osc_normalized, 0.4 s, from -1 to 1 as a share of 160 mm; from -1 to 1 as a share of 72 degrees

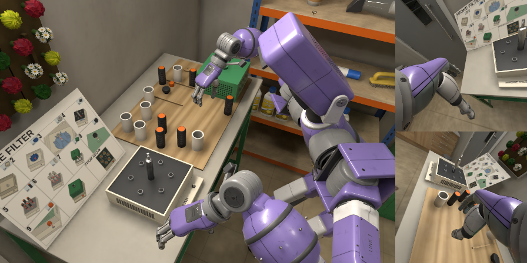R 376 -306 154, 2 1 -100, 84 54 2, 56, tips 15 12 125, 24 82 125, 6 82 125, -10 40 66. L 504 253 202, 0 0 -100, -100 0 0, 96, tips 15 12 123, 21 -106 124, 4 -106 125, -13 -107 122. Base. Camera 536 566 882, -11 -69 -72, -99 11 4

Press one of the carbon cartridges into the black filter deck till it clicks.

[-0.495, -0.299, -0.068, -0.004, 0.004, 0.130, -0.16, 0.000, 0.000, 0.000, 0.000, 0.000, 0.000, 0.000, 0.000, 0.000, 0.000, 0.000, 0.000, 0.000, 0.000, 0.000, 0.000, 0.000, 0.000, -1.00, 0.000, 0.000, 0.000, 0.000, 0.000, 0.000, 0.000, 0.000, 0.000, 0.000, 0.000, 0.000, 0.000, 0.000, 0.000]
